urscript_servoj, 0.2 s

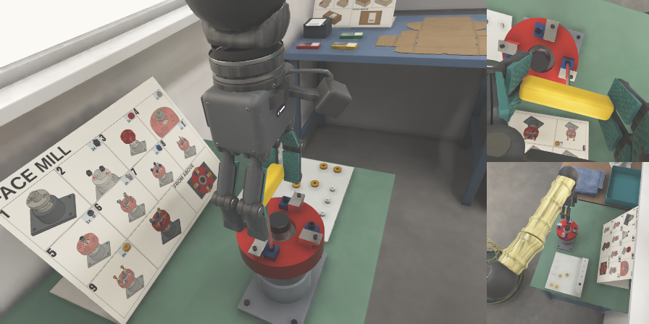R joints 111 8 82 82 -69 -89 -96, 742 183 266, 0 -1 -100, 22 98 0, 83. Torso joints 571. Base. Camera 658 434 522, 30 -73 -61, -95 -28 -14
servoj([1.9342, 0.1431, 1.4292, 1.4249, -1.2070, -1.5459, -1.6671])
rq_move(67)
set_torso([0.571])
set_base([0.000, 0.000, 0.0000])

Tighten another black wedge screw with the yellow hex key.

servoj([1.9653, 0.1373, 1.3870, 1.4254, -1.1678, -1.5160, -1.2259])
rq_move(90)
set_base([0.000, 0.000, 0.0005])
